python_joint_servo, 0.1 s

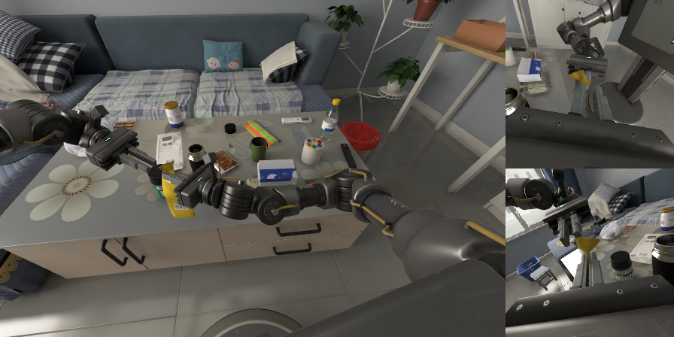R joints 55 22 -86 117 22 -41 -124, 540 83 704, 68 73 -6, 72 -68 -14, 2. L joints 98 27 -117 66 -24 87 -132, 550 121 745, -58 -75 -31, -79 61 0, 14. Torso joints 401. Base. Camera 126 -24 1098, 67 -21 -71, -30 -96 0
right.servo_j([0.961, 0.384, -1.504, 2.036, 0.378, -0.715, -2.164])
right.gripper.move(0.002)
left.servo_j([1.712, 0.471, -2.038, 1.155, -0.421, 1.520, -2.308])
left.gripper.move(0.014)
torso.move(0.401)
base.move(0.000, 0.000, 0.000)

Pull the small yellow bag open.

right.servo_j([0.959, 0.389, -1.503, 2.028, 0.373, -0.703, -2.158])
right.gripper.move(0.042)
left.servo_j([1.709, 0.468, -2.041, 1.149, -0.419, 1.522, -2.309])
torso.move(0.402)
base.move(0.000, 0.000, 0.001)
